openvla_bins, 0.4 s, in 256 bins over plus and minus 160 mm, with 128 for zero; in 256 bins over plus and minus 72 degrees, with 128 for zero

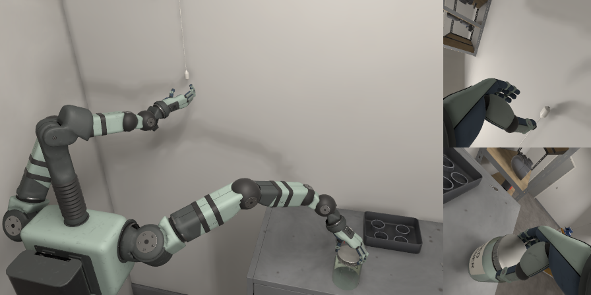R 421 351 1321, 4 85 53, 85 25 -47, 69, tips 13 0 105, 17 82 105, 3 82 105, -11 77 102. L -146 -209 1488, 9 -73 68, -99 -2 12, 57, tips 12 -5 105, 18 -75 106, 4 -75 106, -10 -75 102. Camera 1142, -5 -85 -53

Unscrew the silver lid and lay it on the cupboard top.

128 129 127 128 128 128 172 128 128 128 128 128 128 128 128 128 128 128 128 128 129 126 128 128 128 189 128 128 128 128 128 128 128 128 128 128 128 128
